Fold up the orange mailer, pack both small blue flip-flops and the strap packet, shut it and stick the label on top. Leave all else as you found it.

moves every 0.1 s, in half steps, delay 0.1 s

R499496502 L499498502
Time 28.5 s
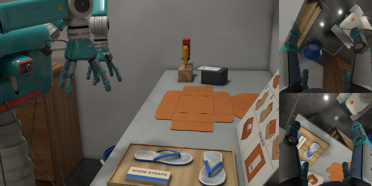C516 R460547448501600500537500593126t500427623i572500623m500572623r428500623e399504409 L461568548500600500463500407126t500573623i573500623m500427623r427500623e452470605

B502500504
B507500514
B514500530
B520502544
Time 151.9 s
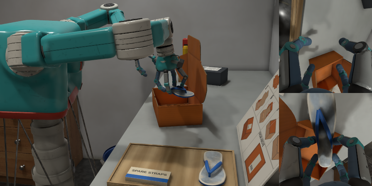C516 R526569507517598504409515538046t500468621i527500620m500528621r469500621e495516434 L510570591554584504554462575079t500546623i547500623m500453623r454500623e460508657

R543502566505534491500i487499495m499481492r521499491e514502576
R540502567505532491500i487499495m499481492r521499492
R535502570504528493500i487499495m499481492r521499492
R525504578504522495500i487499495m499481492r521499492
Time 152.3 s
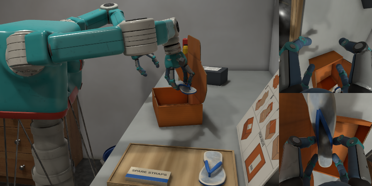C516 R536570522523597502422517560046t500468621i527500620m500528621r469500621e498516451 L510570591555584504554462575079t500546623i547500623m500453623r454500623e460508657

R513506586503512497500i487499495m499481492r521499492
R500506588i487499495m499481492r521499492
R497502556500502497500i487498495m499481492r521499492
R498498517i487498495m499481492r521498492
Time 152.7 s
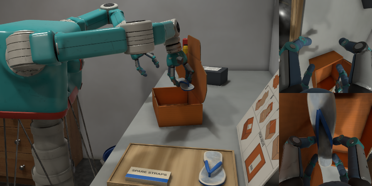C516 R538572539523597501427517566046t500468621i527500620m500528621r469500621e497519471 L510570592554584504554462575079t500546623i547500623m500453623r454500623e460508657

Ri487498495m499481492r521498492
Ri487498495m499481492r521498492
R497502500i487498495m499481492r521498492
R503528500i487498495m499481492r521498492
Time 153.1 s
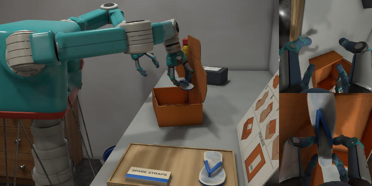C516 R538573541524597501428517567046t500468621i527500620m500528621r469500621e496519473 L510570592554584504554462575079t500546623i547500623m500453623r454500623e460508657

R507556498500498500500i487498495m498481492r521498492
R506568500i487498495m498481492r521498492
R503566500i487498495m498481492r521498492e498534506
R498564499i487498495m498481492r521498492e498532506
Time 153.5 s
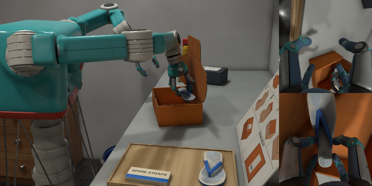C516 R540585541524597501427517566046t500468621i527500620m500528621r469500621e496525474 L510570591554584504554462575079t500546623i547500623m500453623r454500623e460508657

R498560499i487498495m498481492r521498492e496534505
R498548499i487498495m498481492r521498492e496530502
R497534500i487498495m498481492r521498492e498520506
R497516500i487498495m498481492r521498492
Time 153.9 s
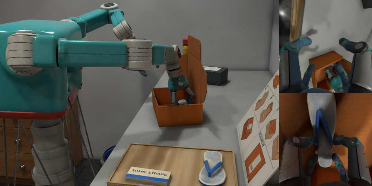C516 R540598541524597502427517566046t500468621i527500620m500528621r469500621e496532475 L510570591554584504554462575079t500546623i547500623m500453623r454500623e460508657

Ri487498495m498481492r521498492
Ri487498495m498481492r521498492
Ri487498495m498481492r521498492
R500498500t500506498i490498497m498485495r516498495
Rt500502499i496499499m499495498r506499498
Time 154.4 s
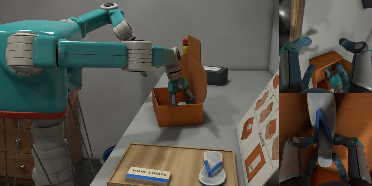C516 R540599541524597501427517566046t500468621i527500620m500528621r469500621e496534476 L510570591554584504554462575079t500546623i547500623m500453623r454500623e460508657

Rt500499500i501500500m500501500r499500500
Rt500498500i502500500m500502500r498500500
Rt500497500i502500500m500502500r498500500
Rt500497500i503500500m500503500r498500500
Rt500489501i514500501m500513501r489500501
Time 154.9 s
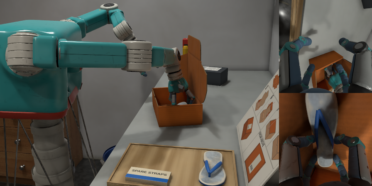C516 R540600541524597502427517566053t500465621i530500621m500532621r466500622e495534476 L510570591554584504554462575079t500546623i547500623m500453623r454500623e460508657

Rt500487501i517500501m500516501r487500501
Rt500486501i518500501m500517501r487500501
Rt500495501i508500501m500507501r491500500
Rt500501501i501500501
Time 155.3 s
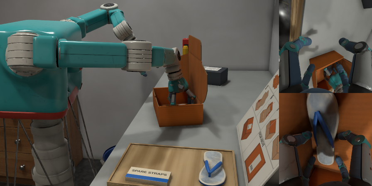C516 R540599541524597502427517566078t500453623i546500622m500545622r455500623e495534476 L510570591554584504554462575079t500546623i547500623m500453623r454500623e460508657

Ri497500500m500499500r499500500
Rt500508500i488500500m500489500r511500500
Rt500513498i481500497m500480497r520500497
Rt500500499i501500500m500501500r501500500
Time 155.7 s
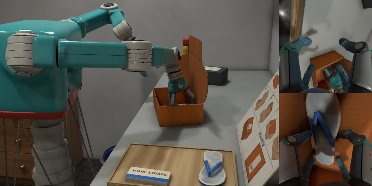C516 R540599541524597502427517566077t500454623i545500623m500545623r453500623e496534476 L510570592554584504554462575079t500546623i547500623m500453623r454500623e460508657

R497496500t500496500
R496492502t500495500i509500501m500513501
R493476499m500506500
R487454499t500499500i501500500m500502500
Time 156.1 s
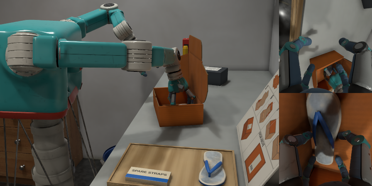C516 R540599541524597501427517566076t500455623i545500623m500544623r456500623e496533476 L510570591554584504554462575079t500546623i547500623m500453623r454500623e460508657

R482438500
R479428500t500501500m500499500
R476424495
R476424487500502503500
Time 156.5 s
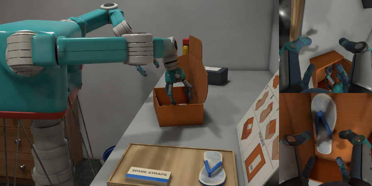C516 R536587541525597502427517566079t500454623i546500623m500546623r455500623e497527472 L510570591554584504554462575079t500546623i547500623m500453623r454500623e460508657

R482440460500504503500
R487460433500506506500
R494476413502508507500e504482413
R495482403501508508500
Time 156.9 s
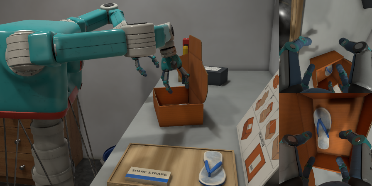C516 R533574532523597501429516568078t500454623i546500623m500546623r455500623e498520462 L510570592554584504554462575079t500546623i547500623m500453623r454500623e460508657

R496484398499508507500
R497484397499508507500
R497486397501508508500
R500486399502508507500
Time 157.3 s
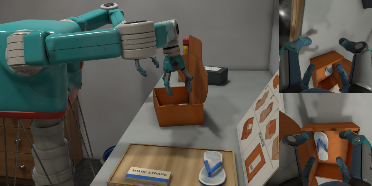C516 R532571510518598500432512573078t500454623i546500623m500546623r455500623e497518442 L510570592554584504554462575079t500546623i547500623m500453623r454500623e460508657

R503488399500510506500
R506490399499510507500e469490426
R509494399501508508500e468494433
R511496399502508507500e466494436
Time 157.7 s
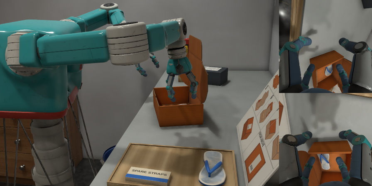C516 R533569487513599500437508577078t500454623i546500623m500546623r455500623e491517424 L510570591554584504554462575079t500546623i547500623m500453623r454500623e460508657

R514498401500508506500e466496444
R517500401499508507500
R521500399499510507500
R523504401500510506500
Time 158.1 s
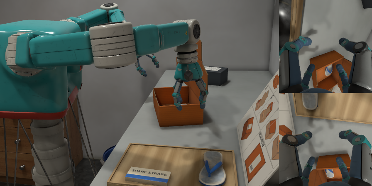C516 R537569465508600500441505581078t500454623i546500623m500546623r455500623e484516411 L510570591554584504554462575079t500546623i547500623m500453623r454500623e460508657

R523504401500508506500
R523504398500508506500
R524504399500508506500
R522504408500508506500
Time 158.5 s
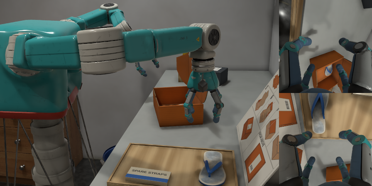C516 R541571446503600500446502584078t500454623i546500623m500546623r455500623e479517404 L510570591554584504554462575079t500546623i547500623m500453623r454500623e460508657

R512500444
R503498481
hold
hold
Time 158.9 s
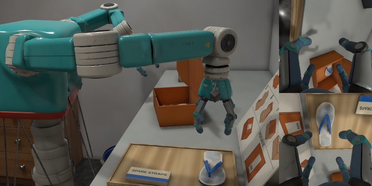C516 R545572430500600501450499587078t500454623i546500623m500546623r455500623e477519403 L510570591554584504554462575079t500546623i547500623m500453623r454500623e460508657

R500526503t500496500i504500500m500504500r496500500e502506501
R500552503t500488500i512500500m500512500r487500500e507518504
R500564503i512500500e507526504
R500562503m500509500
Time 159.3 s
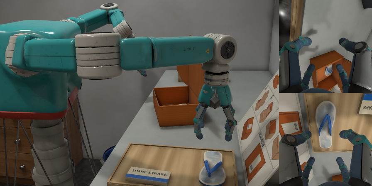C516 R545576430500600500450500586081t500452623i547500623m500547623r453500623e478520403 L510570591554584504554462575079t500546623i547500623m500453623r454500623e460508657

R500558503t500497500
R500550503
R499542502
R499538502
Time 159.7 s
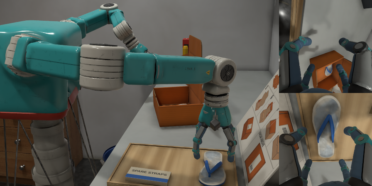C516 R546590431500600500450500587102t500442623i558500623m500558623r442500623e479526404 L510570591554584504554462575079t500546623i547500623m500453623r454500623e460508657

R498534499
R498532499
R497518500
hold
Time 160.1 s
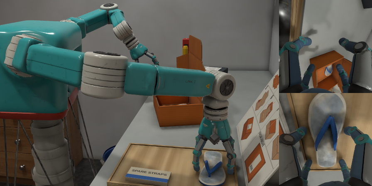C516 R546600431500600500450500587102t500442623i558500623m500558623r442500623e480531405 L510570591554584504554462575079t500546623i547500623m500453623r454500623e460508657

hold
Rt500507500i496500500m500496500r505500500
Rt500508500i495500500m500495500
Rt500506500i495500500m500495500r506500500
Ri494500500m500495500r506500500
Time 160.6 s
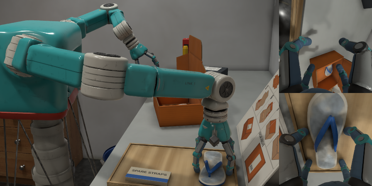C516 R546600431500600501450500587095t500447623i556500623m500556623r444500623e479531405 L510570592554584504554462575079t500546623i547500623m500453623r454500623e460508657

Ri494500500m500494500r506500500
Ri494500500r506500500
Rt500501500i494500500m500494500r506500500
Rt500502500i499500500m500494500r506500500
Rt500500501r506500500
Rt500498500m500494500r506500500
Rm500494501r506500501
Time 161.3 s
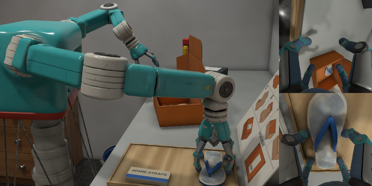C516 R546600431500600501450500587086t500449623i550500623m500549623r451500622e479531405 L510570592554584504554462575079t500546623i547500623m500453623r454500623e460508657

R498500499r505500501
Rm500495501r505500501
Rm500495500r505500500
Rm500500499r505500500
Rt500507500i491500500m500493499r507500499
Rt500517499i477500498m500480496r520500496
Rt500526496i466500493m500468491r532500490
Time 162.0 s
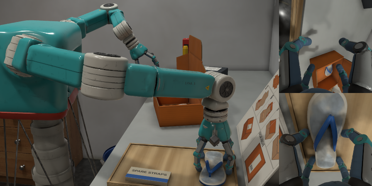C516 R546600431501600501450500586082t500449623i550500623m500544623r457500623e480531405 L510570592554584504554462575079t500546623i547500623m500453623r454500623e460508657

Rt500524495i467500491m500466489r534500488
Ri474500493r531500489
Rt500512497i482500495
Ri486501496m499476491
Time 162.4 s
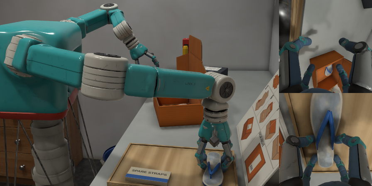C516 R546600431500600500450500587053t500466621i530500621m500532621r468500621e480531405 L510570591554584504554462575079t500546623i547500623m500453623r454500623e460508657

Ri488501497m499479492r522501491
Ri489501497m498479492r522501491
Ri489501496m498480492r522501491
Ri489501496m498480492r521501491
Ri489502496m497480492r521501491
Ri489502496m497480492r521502491
Ri489502496m497480492r521502491
Ri489502496m496480492r521502491
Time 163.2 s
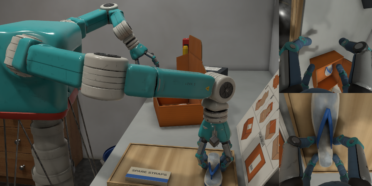C516 R546600431500600500450500587048t500468621i528500621m500529621r471500621e480531405 L510570591554584504554462575079t500546623i547500623m500453623r454500623e460508657

Ri489502496m496480492r521502491
Ri489503496m496480492r521502491
R499492502i489503496m495479492r522502491
R499474502i489503497m495479492r522503491
R498452499i490503497m495479492r522503491
R498434499i490503497m495479492r522503491
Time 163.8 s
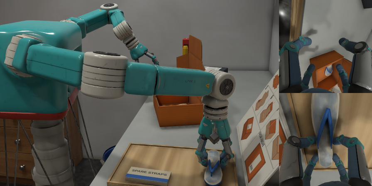C516 R546597431500600500450500587048t500468621i528500621m500529621r471500621e479530405 L510570591554584504554462575079t500546623i547500623m500453623r454500623e460508657

R499422502t500506499i490503497m495479492r522503491
R496414507i490503497m495479491r522503491e500456500
R493414518i490503497m494479491r522503491
R486430538499498502500i490503497m494479491r523503491
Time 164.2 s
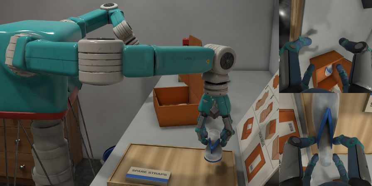C516 R546580432500600500450500587047t500468621i528500621m500529621r471500621e479523404 L510570591554584504554462575079t500546623i547500623m500453623r454500623e460508657

R477454560499494504500i490504496m494478490r523503490
R473470580502492504500i490504497m494478491r523503490
R467480590502492504500i490504497m494478491r523503490
R464486596500492503500i491504497m494478491r523504490
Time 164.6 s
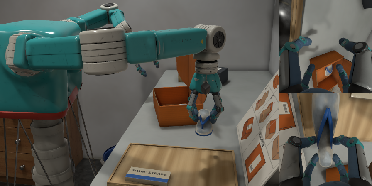C516 R541571446498600500446499584047t500468621i528500621m500529621r471500621e480518406 L510570591554584504554462575079t500546623i547500623m500453623r454500623e460508657

R464488599500492503500t499505498i491504497m494478490r523504489e527490536
R464490599500492506500t499505498i491504497m493478490r524504489
R466490597500492506500t499505498i491504497m493478490r524504489
R471492597502490504500i492504497m493478490r524504489
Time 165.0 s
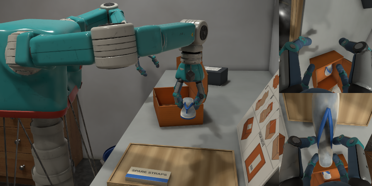C516 R533569468495600500441497581047t500468621i528500621m500529621r472500621e485516413 L510570592554584504554462575079t500546623i547500623m500453623r454500623e460507657

R473492598502490504500t499505499i492504497m493478490r524504489
R474496600500490503500t499504499i492505497m493478490r524504489
R478496598500490503500t499504499i492505497m493478490r524504489e529498570
R481498601500488506500t499504499i492505498m493478490r524504489e527498579
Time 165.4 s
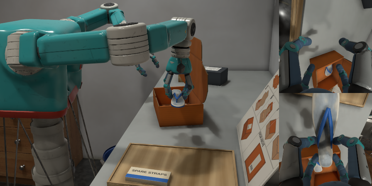C516 R527569490492600500435495576047t500468621i528500621m500529621r472500621e492517426 L510570591554584504554462575079t500546623i547500623m500453623r454500623e460508657

R486500602500488506500t499504499i493505498m492478490r524504489e524504588
R489502601502488504500t499504499i493505498m492478490r524504489e519504591
R489506601502490504500t499504499i493505498m492478490r523505490
R492506604500490503500t499504499i493505498m492477490r523505490
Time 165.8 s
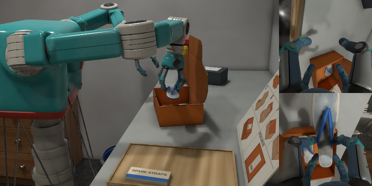C516 R524570512488599500429492570047t500468621i528500621m500529621r472500621e497518445 L510570591554584504554462575079t500546623i547500623m500453623r454500623e460508657

R493506603502492501500t499504499i493505498m492477490r523505490
R493506603t499504499i493505498m492477490r523505490
R492508594500498500500t499504499i494506498m492477490r523505490
R494504559t499504499i494506498m491477490r523505490
